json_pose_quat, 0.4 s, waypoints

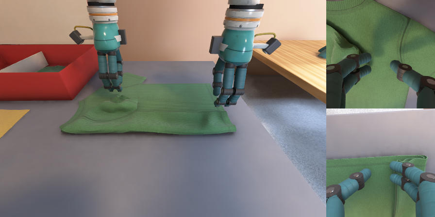R 492 -140 843, -1 0 -100, -100 0 1, 29, tips 0 -24 146, 12 23 147, -12 23 147. L 558 130 844, -4 1 -100, 100 0 -4, 30, tips 0 24 146, 12 -23 147, -12 -23 147. Base. Head 0 38. Camera 194 0 1035, 79 0 -62, 0 -100 0
{"right": {"position": [0.492, -0.140, 0.843], "rotation": [0.003, 0.707, -0.707, -0.006], "gripper": 0.029, "thumb": [0.000, -0.024, 0.146], "index": [0.012, 0.023, 0.147], "middle": [-0.012, 0.023, 0.147]}, "left": {"position": [0.558, 0.130, 0.844], "rotation": [0.015, -0.708, -0.706, 0.010], "gripper": 0.030, "thumb": [0.000, 0.024, 0.146], "index": [0.012, -0.023, 0.147], "middle": [-0.012, -0.023, 0.147]}, "base": [0.000, 0.000, 0.000], "head": [-0.001, 0.664]}

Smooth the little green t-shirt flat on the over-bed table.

{"right": {"position": [0.511, -0.141, 0.879], "gripper": 0.030}, "left": {"position": [0.567, 0.130, 0.875], "rotation": [0.001, -0.708, -0.706, -0.004]}, "head": [-0.004, 0.664]}
